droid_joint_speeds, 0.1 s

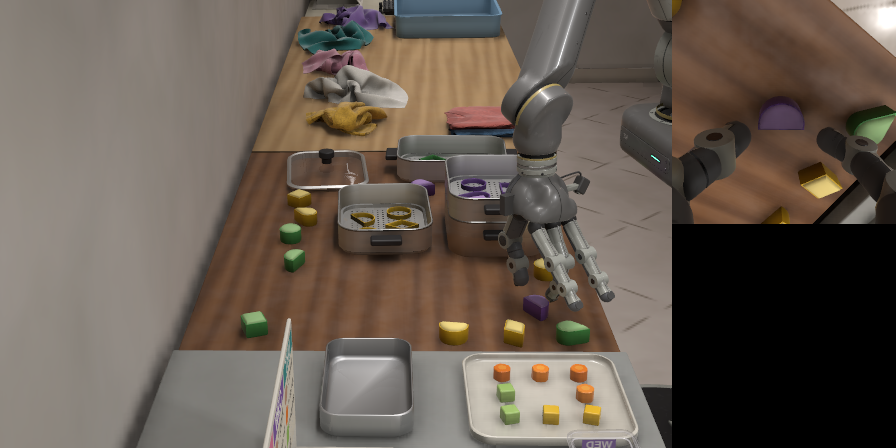R joints -21 29 15 119 -15 37 -80, 438 280 61, -3 7 -100, -33 94 8, 53, tips 0 -39 176, 30 124 158, 0 37 178, -30 125 157. Torso joints 716. Base. Camera 972 1703 788, -14 -91 -39, -99 16 -2

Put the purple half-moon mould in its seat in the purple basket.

[-0.04, 0.15, -0.04, 0.01, -0.01, -0.19, 0.10, 0.70, 0.000, 0.030, -0.010, 0.000, -0.024, 0.007, 0.000, -0.051, -0.009, 0.000, -0.031, 0.024, 0.000, 0.000, 0.000, 0.00]
